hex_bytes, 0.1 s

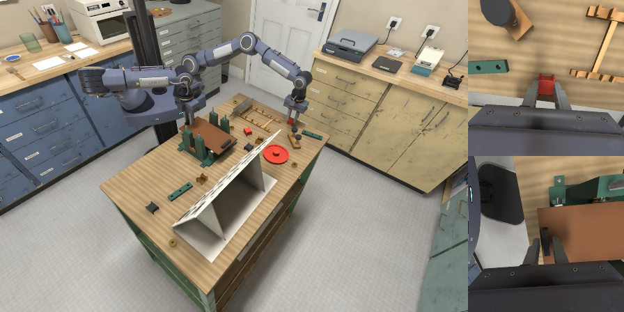R -186 688 845, 0 100 1, 78 1 -63, 24. L 332 745 947, 0 100 0, -82 0 58, 28. Base. Camera 777, 3 74 67, 100 -4 0

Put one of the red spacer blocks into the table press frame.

79680479F7ED805838C9086E8427627FC80379AD49800800800
